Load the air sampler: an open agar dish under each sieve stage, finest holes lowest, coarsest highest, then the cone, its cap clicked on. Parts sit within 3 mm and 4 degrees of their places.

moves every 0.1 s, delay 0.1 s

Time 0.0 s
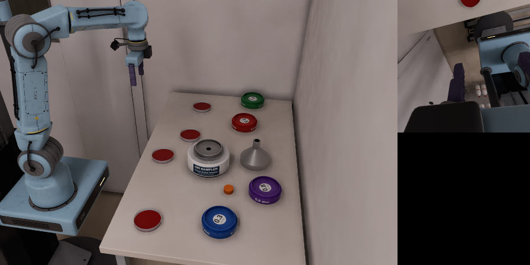C535 R448638540501600500482500402072e382585491

hold
B500505500
B500518500
B500533500
B499544501
B499547501
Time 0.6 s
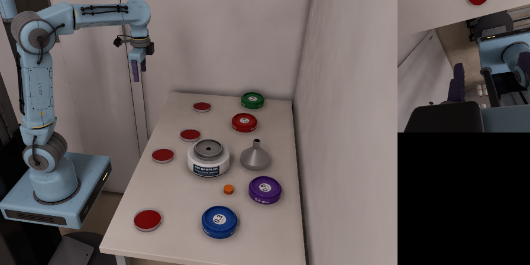C535 R450638552501600500483500402072e384585503

B500542501
B500528500
hold
hold
hold
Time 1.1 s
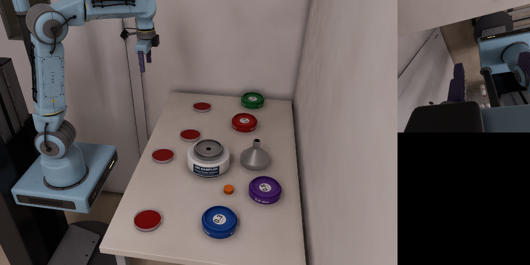C535 R452638565501600500483500402072e387585516

hold
hold
hold
hold
R501507497500500500460
R503515493500499500460
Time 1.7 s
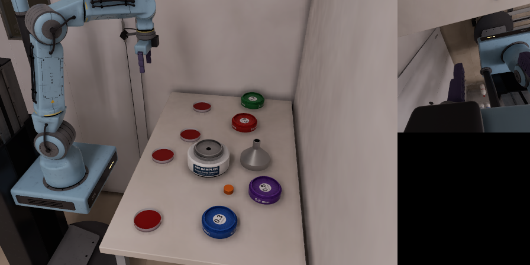C535 R452638564501600500483500401072e386585515

R505524490500499500460
R506532487500499500460
R507539484500499500468
R508543482500499500500
R509544481500498500500
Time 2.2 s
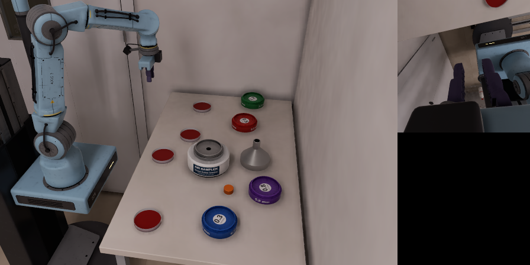C535 R455655557501600500485500401014e389586514

R508544482
R508545482500499500500
R508545482500499500500
R508545483500499500500
R507544484500499500500
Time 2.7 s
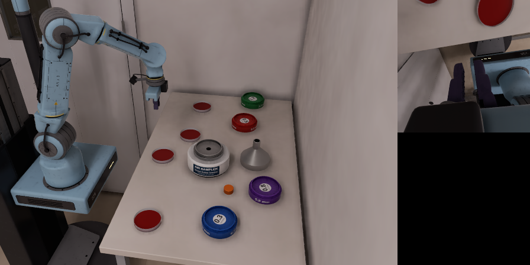C535 R460681547500600500488500401014e401588511

R507545484500498500500
R507545484
R506541487500499500500
R504534490
R502525494499499499500
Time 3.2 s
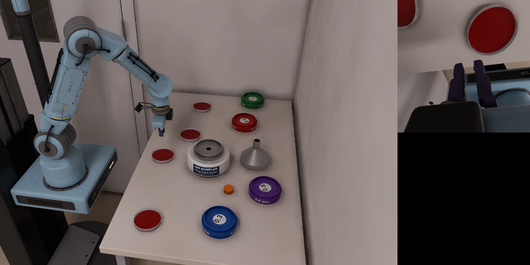C535 R464704539500600501490501400014e417595509

R501516498e513507498
R500508500500500500500e507504497
hold
hold
hold
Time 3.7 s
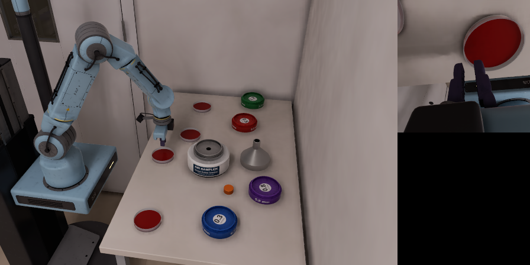C535 R464711538500600500491500400014e421597509

R502505499
R503511499
R503513500
R501511500
R500509500
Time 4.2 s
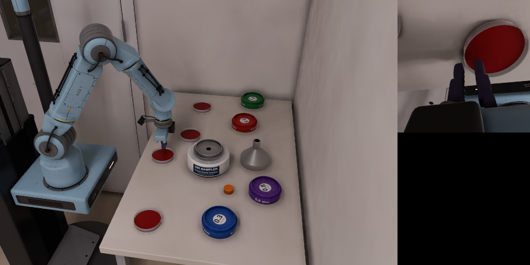C535 R465715538500600500491500400014e425599509

R500506500500500500486
R500503499
hold
hold
hold
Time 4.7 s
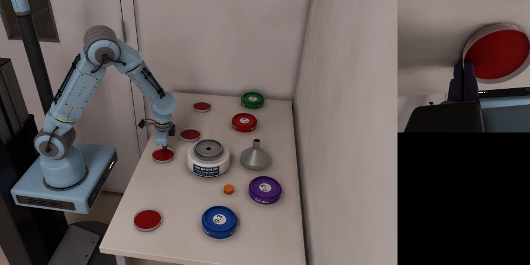C535 R465717537500600500491500400001e426600510

hold
hold
R500495500500497500500
R502488499500495500500
R506478498500493500500
R510470497500491500500
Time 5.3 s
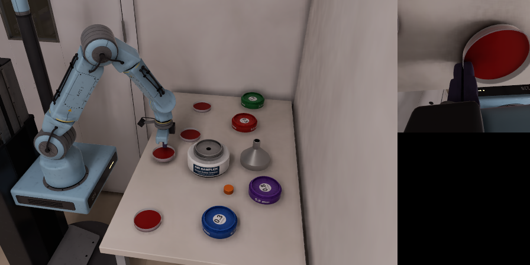C535 R466712537500600500498500400001e423598508

R518463494500490500500
R526460492500490500500
R534464490500490500500
R541471488500490500500
R547481485500490500500
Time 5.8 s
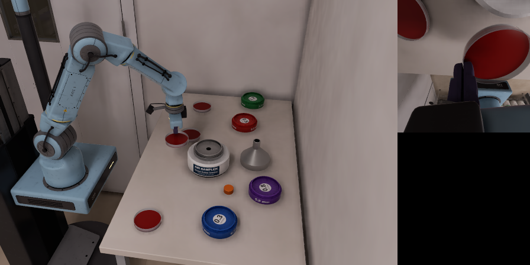C535 R481692532500600500517500401001e420597503

R549490484500490500500
R544499486500491500500
R537506489500492500500
R525510493500494499500
R514510496500496499500
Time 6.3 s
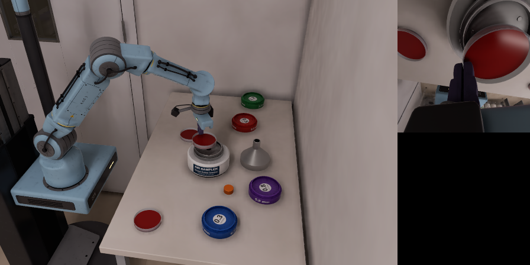C535 R503692525500600500532500405001e434606498

R505506499
hold
hold
hold
R499503500499500500500
R499507499
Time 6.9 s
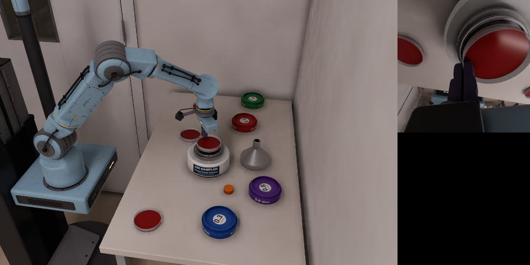C535 R504694525500600500534500406001e436608498

R499508499499500500500
R500507500e504503497
R500505501
R500504500500500500510
R500502500500500500508
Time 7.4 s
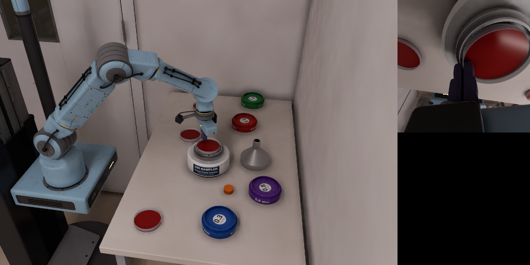C535 R504697525500600499534499406001e437609497

R500501500
hold
hold
hold
R500495501
R500491500500500500497
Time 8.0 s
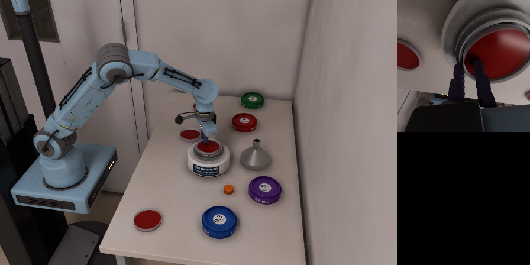C535 R504698525500600498534499406014e437609498

R500488492
R502489481
R503491467
R505494456
R505497449
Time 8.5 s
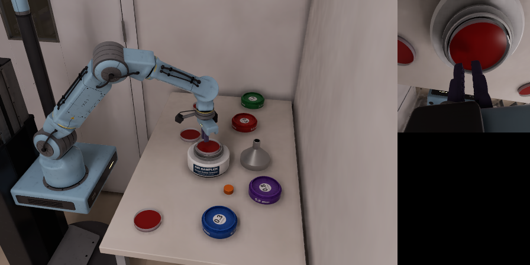C535 R504692514500600498534498406011e433607492

R505500448
R505502446501500500500
R506504446
R506506446
R505509447e502513473
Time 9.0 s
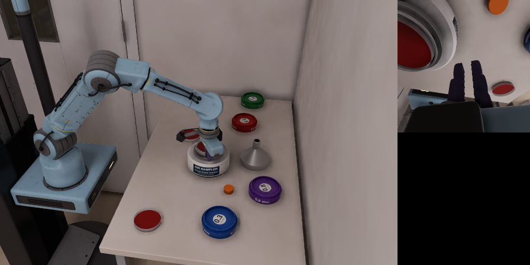C535 R507693485500600499534499406011e432610479

R505513448
R505517449
R505519458
R504521465
R502518477
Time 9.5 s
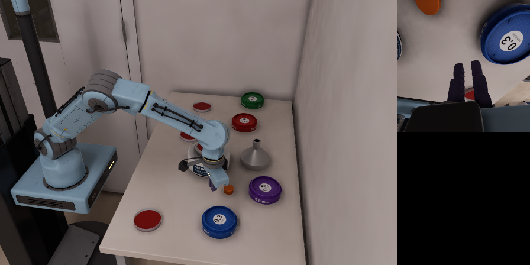C535 R509701459500600499534499406011e435620467

R501513488
R501506495500500499500
R500503499
hold
hold
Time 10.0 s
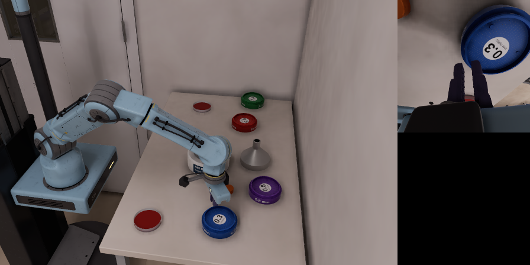C535 R510706454501600499534499406011e436622464

R500505499501500501500
R500510499
R500513499
R500511500
R500509500
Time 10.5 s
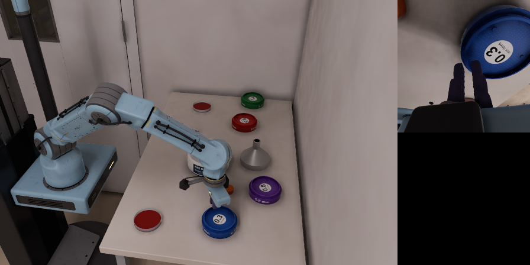C535 R510710453500600500534500406011e437624463

R500507500500500500489
hold
R500501499
hold
hold
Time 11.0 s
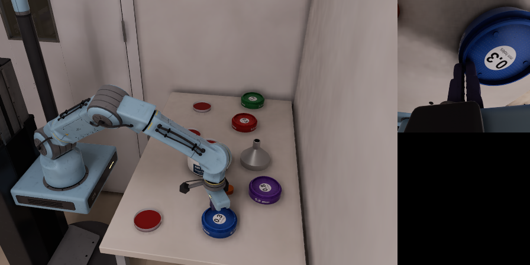C535 R510713453500600500534500406003e438625463

R500495503
R499490507
R499482514
R498476522499500500500
R497471532
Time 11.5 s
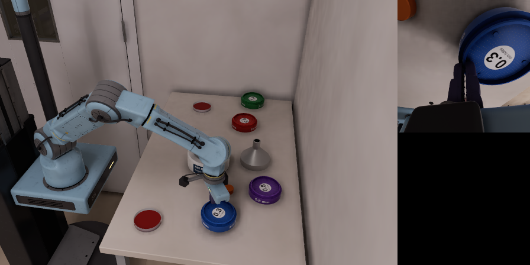C535 R509706459500600500534500406003e436620467

R496470541
R496472546e491480522
R495474548499500500500e492482522
R495478548
R495480550
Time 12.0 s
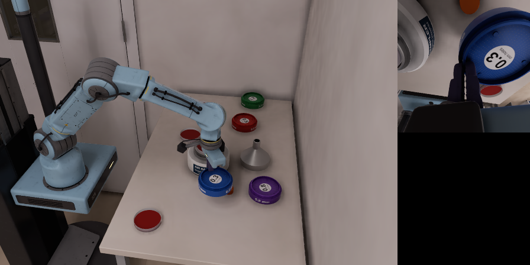C535 R507692481500600499534499406003e432611477

R496483551
R495486551
R495489553499500499500
R495492551
R495498546
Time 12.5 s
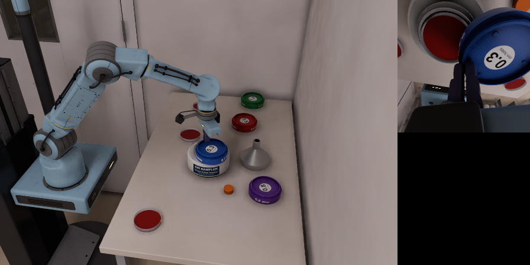C535 R505684512501600498534498406003e431605494

R496504539
R497507527
R499507516
R500504506
R500502502
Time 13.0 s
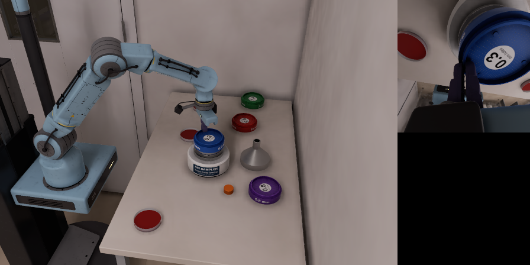C535 R504687526501600499534498406003e433605499

hold
hold
R499504500498500500500
R499508500
R500509501
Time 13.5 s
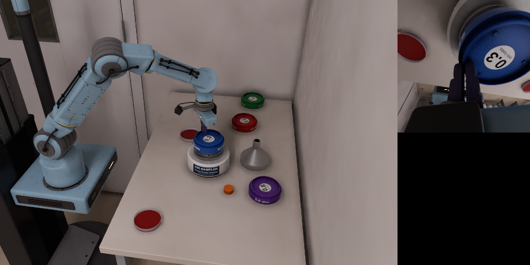C535 R503689526501600497534497406003e433606500

R500507500499500500500
R500506500
R500505500e503504496
R500505500e503504496
R500505500500500500510e502502499
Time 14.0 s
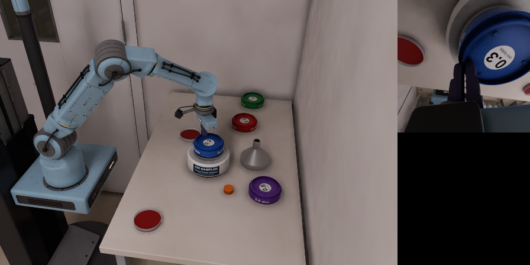C535 R504693526501600497534497406003e436608499

R499503501500500500505
hold
R500500500
hold
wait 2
R500495501
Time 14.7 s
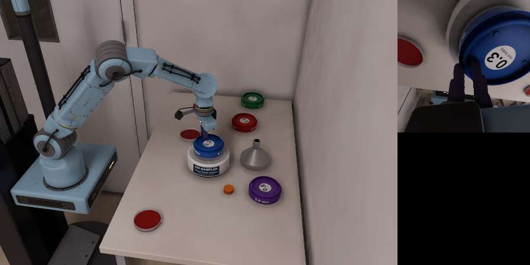C535 R503694526501600497534497406011e436608499

R498490501500500500503
R494488494
R490488485
R483489474501500500500
R477492467
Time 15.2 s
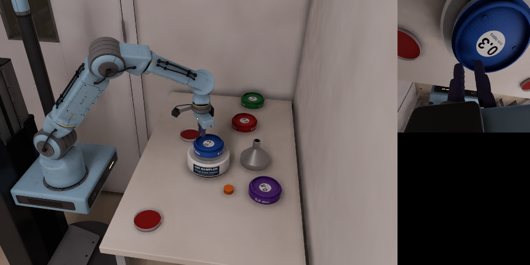C535 R499688520501600497534497406014e429603496

R473496461
R472500460
R472503459
R472505459501500501500
R472507459
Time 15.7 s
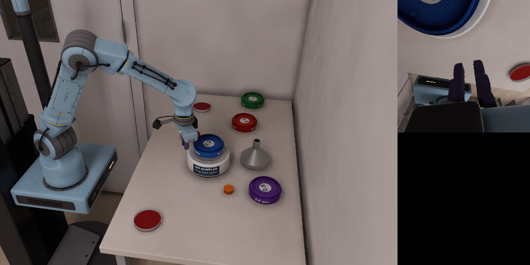C535 R483689498500600498534498406014e414596489

R473509459
R473511460500500500500
R473512460
R473514461
R473517462501500500500
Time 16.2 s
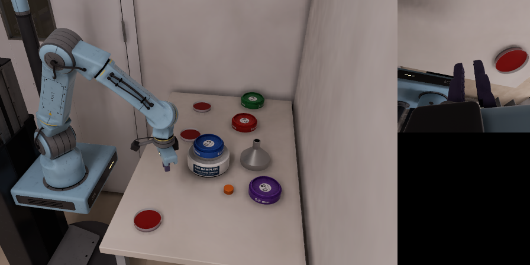C535 R468695476500600499534499406014e405593484

R474519462e490503480
R475521464e493505478
R479523470
R483522476
R489518483
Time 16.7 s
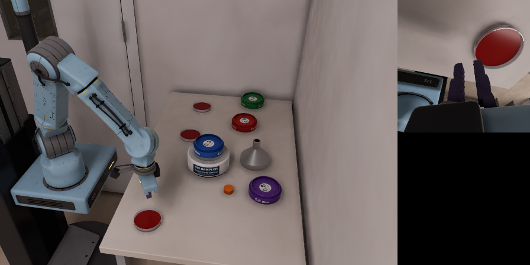C535 R455707459500600500534500406014e402596473

R494512490
R497506496500500500500
hold
hold
hold
R501506499
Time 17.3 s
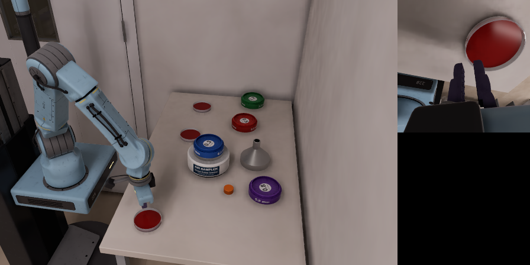C535 R454710456500600500534500406014e402597470

R502512499
R501513499
R500512500
R500509500
R501507500500500500486
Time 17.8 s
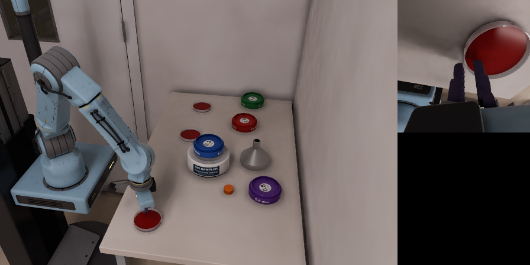C535 R454716456500600500534500406014e406600467

hold
R500501499
hold
hold
hold
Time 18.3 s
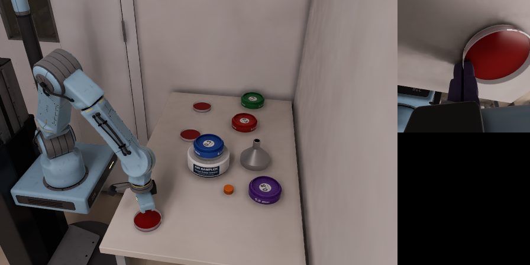C535 R454717455500600500534500406001e407601467

R502497503500496499500
R505494506500492499500
R508489511500487500500
R512485517500484500500
R516481523500483500500
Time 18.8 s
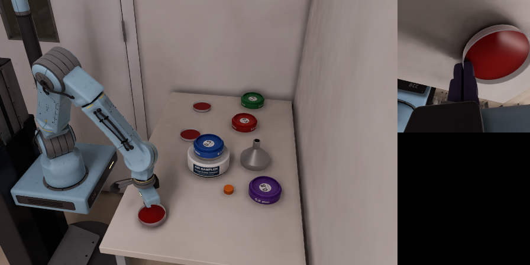C535 R458713460501600500551499414001e406599469

R519478526500482500500
R521476527501482500500
R520476528501483500500
R521477529500483500500
R521478529500483500500
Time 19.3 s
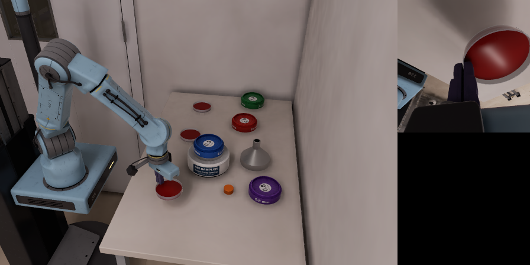C535 R469700475500600500576500435001e406596476

R521479529500483500500
R521479529500482499500
R522480530500482499500
R522482530501483500500
R523483531501483500500
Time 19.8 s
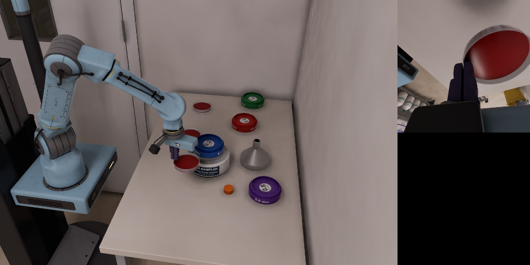C535 R481689491501600500593499464001e411597480

R523485532500482500500
R523488533500483500500
R524493532500483500500e523512503
R521500529500484499500e524513501
R517507523500486499500
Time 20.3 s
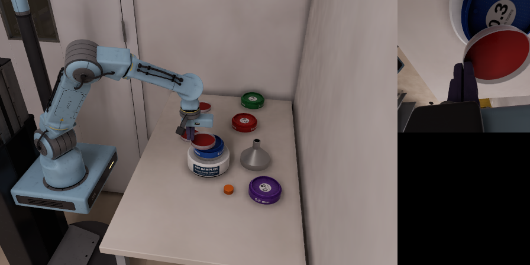C535 R494684509501600500600499496001e422602483

R511510516500489500500
R506510508500493500500
R502505503500496499500
hold
R500500500500500500500
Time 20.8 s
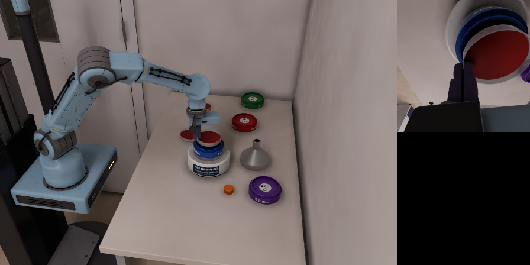C535 R497687513501600500600499509001e427605483

hold
hold
R499503500
R499507500
R499508500
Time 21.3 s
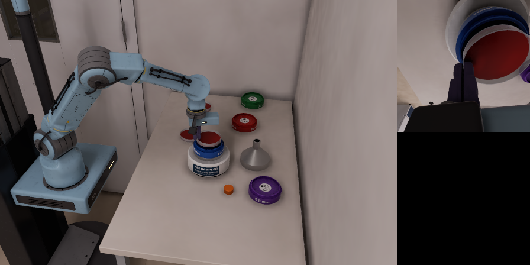C535 R497689513501600500600499508001e428606483

R499507500
R500506500
R500505499500500500510
R500502500500500500508
R500500500
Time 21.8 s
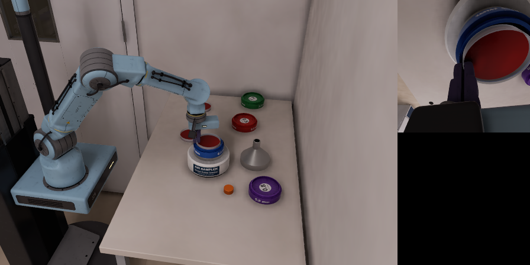C535 R497692513501600500600499508012e429606482

hold
hold
hold
R499496500
R499491501500500500497
R503488508
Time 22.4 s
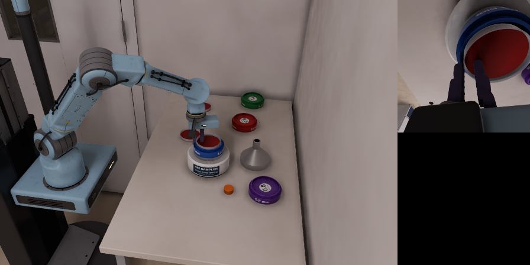C535 R496690513501600500600499508012e428606483

R509488516500499499500
R516489526
R520492534500499499500
R524497540500498499500
R525500543
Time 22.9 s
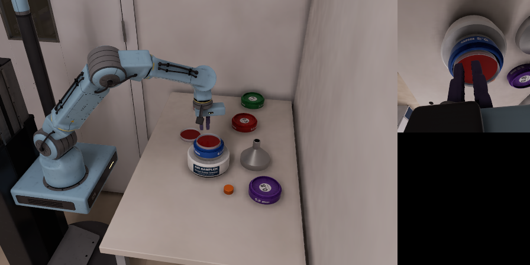C535 R505685529503600500599497511011e436609491

R526504544500499499500
R525507544500498499500
R525510542500498499500
R525512542500499498500
R525514542500499498500e524531532
